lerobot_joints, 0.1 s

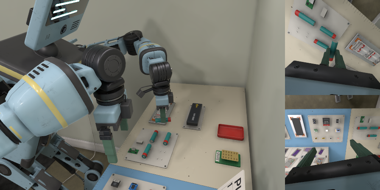R joints 146 59 -93 108 -71 104 -129, 459 -312 246, 0 0 -100, 0 100 0, 110. L joints 131 12 -104 82 102 -79 75, 542 21 85, 0 -1 -100, -11 99 -1, 17. Torso joints 356. Camera 615 -711 590, -18 87 -47, 98 15 -10
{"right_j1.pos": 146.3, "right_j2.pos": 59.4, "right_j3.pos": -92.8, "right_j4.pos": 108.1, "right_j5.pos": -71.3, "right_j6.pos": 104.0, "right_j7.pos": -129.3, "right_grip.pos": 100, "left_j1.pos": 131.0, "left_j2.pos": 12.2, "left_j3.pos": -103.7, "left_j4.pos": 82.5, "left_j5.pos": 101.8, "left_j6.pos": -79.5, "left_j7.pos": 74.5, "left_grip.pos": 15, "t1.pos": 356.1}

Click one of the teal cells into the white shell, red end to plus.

{"right_j1.pos": 146.4, "right_j2.pos": 59.4, "right_j3.pos": -92.8, "right_j4.pos": 108.1, "right_j5.pos": -71.3, "right_j6.pos": 104.1, "right_j7.pos": -129.3, "right_grip.pos": 100, "left_j1.pos": 131.1, "left_j2.pos": 17.9, "left_j3.pos": -103.5, "left_j4.pos": 86.8, "left_j5.pos": 100.5, "left_j6.pos": -79.6, "left_j7.pos": 51.4, "left_grip.pos": 0, "t1.pos": 355.5}
